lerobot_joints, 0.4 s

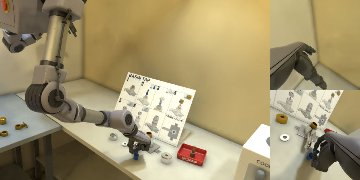R joints -31 15 94 -7 -29 33, 273 -385 37, 0 0 -100, 96 -28 0, 0, tips 15 34 108, 22 55 109, 5 43 70, -11 40 61, -27 38 56. L joints 10 33 118 6 -84 76, 536 447 427, 46 -18 -87, -52 -85 -10, 96, tips 15 12 123, 26 -105 124, 5 -106 125, -16 -106 122, -40 -102 103. Torso joints 617. Base. Camera -436 -921 671, 72 59 -36, 66 -75 8
{"right_j1.pos": -30.9, "right_j2.pos": 14.8, "right_j3.pos": 94.1, "right_j4.pos": -7.0, "right_j5.pos": -29.1, "right_j6.pos": 32.8, "right_grip.pos": 0, "right_thumb_x.pos": 14.8, "right_thumb_y.pos": 33.8, "right_thumb_z.pos": 107.5, "right_index_x.pos": 21.6, "right_index_y.pos": 55.2, "right_index_z.pos": 109.0, "right_middle_x.pos": 5.0, "right_middle_y.pos": 43.4, "right_middle_z.pos": 69.6, "right_ring_x.pos": -11.4, "right_ring_y.pos": 40.2, "right_ring_z.pos": 61.3, "right_little_x.pos": -27.2, "right_little_y.pos": 37.8, "right_little_z.pos": 55.8, "left_j1.pos": 10.0, "left_j2.pos": 33.0, "left_j3.pos": 118.4, "left_j4.pos": 5.5, "left_j5.pos": -84.4, "left_j6.pos": 76.3, "left_grip.pos": 100, "left_thumb_x.pos": 15.0, "left_thumb_y.pos": 12.0, "left_thumb_z.pos": 123.1, "left_index_x.pos": 25.9, "left_index_y.pos": -105.4, "left_index_z.pos": 124.4, "left_middle_x.pos": 5.0, "left_middle_y.pos": -106.2, "left_middle_z.pos": 125.3, "left_ring_x.pos": -16.1, "left_ring_y.pos": -106.3, "left_ring_z.pos": 121.7, "left_little_x.pos": -39.7, "left_little_y.pos": -102.0, "left_little_z.pos": 103.2, "t1.pos": 616.7, "forward.pos": 0.0, "left.pos": 0.0, "turn_left.pos": 0.0}

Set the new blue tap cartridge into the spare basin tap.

{"right_j1.pos": -33.9, "right_j2.pos": 17.0, "right_j3.pos": 102.2, "right_j4.pos": -5.8, "right_j5.pos": -34.4, "right_j6.pos": 33.8, "right_grip.pos": 0, "right_thumb_x.pos": 17.0, "right_thumb_y.pos": 42.7, "right_thumb_z.pos": 103.5, "right_index_x.pos": 20.6, "right_index_y.pos": 45.7, "right_index_z.pos": 103.8, "right_middle_x.pos": 5.0, "right_middle_y.pos": 43.4, "right_middle_z.pos": 65.7, "right_ring_x.pos": -11.4, "right_ring_y.pos": 40.7, "right_ring_z.pos": 58.1, "right_little_x.pos": -27.2, "right_little_y.pos": 38.3, "right_little_z.pos": 53.2, "left_j1.pos": 10.0, "left_j2.pos": 33.0, "left_j3.pos": 118.4, "left_j4.pos": 5.5, "left_j5.pos": -84.4, "left_j6.pos": 76.3, "left_grip.pos": 100, "left_thumb_x.pos": 15.0, "left_thumb_y.pos": 11.9, "left_thumb_z.pos": 123.1, "left_index_x.pos": 25.9, "left_index_y.pos": -105.4, "left_index_z.pos": 124.4, "left_middle_x.pos": 5.0, "left_middle_y.pos": -106.2, "left_middle_z.pos": 125.3, "left_ring_x.pos": -16.1, "left_ring_y.pos": -106.3, "left_ring_z.pos": 121.7, "left_little_x.pos": -39.7, "left_little_y.pos": -102.0, "left_little_z.pos": 103.2, "t1.pos": 616.7, "forward.pos": -0.1, "left.pos": -0.1, "turn_left.pos": 0.0}
